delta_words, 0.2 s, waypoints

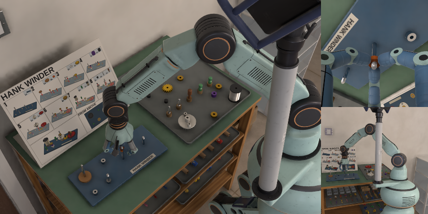R -131 1094 737, 1 100 0, -83 1 55, 13, tips 0 -15 132, 12 8 132, -12 7 132. Base. Camera 1162, 0 76 65, 100 0 0

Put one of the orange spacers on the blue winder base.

R down 24 close 13t500503498i494497497m506497496
